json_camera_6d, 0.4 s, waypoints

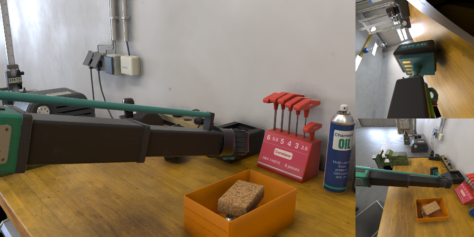R 14 70 1134, -77 2 64, 16 97 16, 0. Camera 444, -1 -96 -27
{"arm": {"position": [0.014, 0.070, 1.134], "rotation": [0.617, -0.224, 0.755, 0.159, 0.974, 0.159], "gripper": 0.000}}

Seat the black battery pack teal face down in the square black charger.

{"arm": {"position": [0.026, 0.092, 1.130], "rotation": [0.616, -0.222, 0.755, 0.160, 0.975, 0.157], "gripper": 0.000}}
